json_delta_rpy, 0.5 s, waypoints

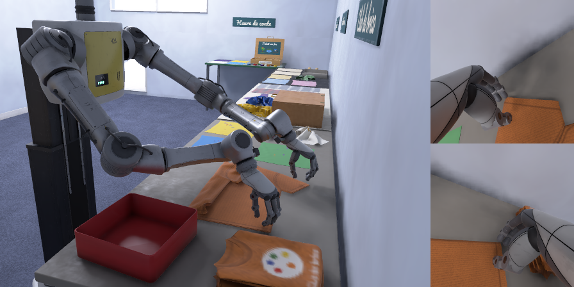R 749 -160 40, 1 0 -100, 87 -49 1, 31, tips 15 27 134, 25 74 135, 7 74 135, -11 75 131. L 836 190 39, 1 0 -100, -100 -10 -1, 31, tips 15 -27 134, 25 -74 136, 7 -76 135, -11 -75 131. Base. Camera 867 -1084 586, -27 90 -33, 95 30 3

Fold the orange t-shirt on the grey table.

{"right": {"position": {"x": -1.7, "y": 1.8, "z": -22.5}, "rotation": {"roll": 0.1, "pitch": 0.2, "yaw": -0.7}, "thumb": {"thumb_x": 0.1, "thumb_y": -0.5, "thumb_z": 0.1}, "index": {"index_x": 0.0, "index_y": 0.2, "index_z": 0.0}, "middle": {"middle_x": 0.0, "middle_y": 0.0, "middle_z": 0.1}, "ring": {"ring_x": 0.0, "ring_y": -0.1, "ring_z": 0.0}}, "left": {"position": {"x": -1.6, "y": -0.1, "z": -21.6}, "rotation": {"roll": -0.2, "pitch": 0.5, "yaw": -0.6}, "grip": 0.31, "thumb": {"thumb_x": -0.2, "thumb_y": 0.8, "thumb_z": 0.1}, "index": {"index_x": -0.1, "index_y": -0.5, "index_z": 0.3}, "middle": {"middle_x": 0.0, "middle_y": 0.4, "middle_z": 0.1}, "ring": {"ring_x": 0.0, "ring_y": 0.2, "ring_z": 0.0}}, "base": {"forward": 0.0, "left": 0.1, "turn_left": 0.0}}
